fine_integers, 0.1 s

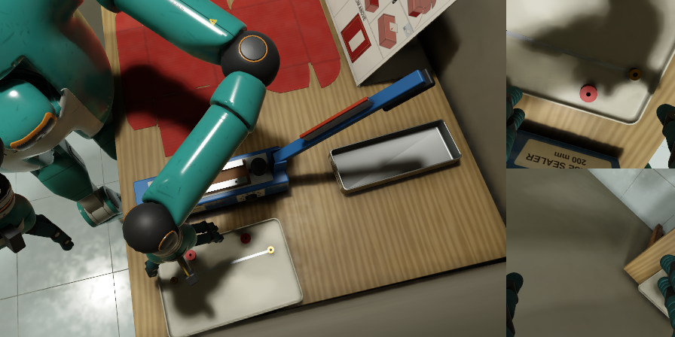R 391 -91 285, 20 -43 -88, -27 84 -48, 126, tips 0 -75 146, 12 74 147, -12 74 147. L 455 95 59, 1 0 -100, -7 -100 0, 126, tips 0 73 146, 12 -73 147, -12 -72 147. Base. Camera 643 172 829, -30 17 -94, 58 81 -5
39141,-9063,28485,-4812,28804,-7174,12610,0,-7489,14559,1152,7364,14673,-1152,7364,14673,45537,9525,5858,31374,-1176,172,12610,0,7339,14575,1151,-7254,14686,-1152,-7247,14668,0,0,0

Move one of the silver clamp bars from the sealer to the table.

39142,-9067,28484,-4810,28799,-7172,12610,0,-7487,14560,1152,7361,14675,-1151,7361,14675,45537,9525,7558,31379,-1040,172,10615,0,6139,14575,1152,-6162,14674,-1152,-6047,14668,-9,3,3
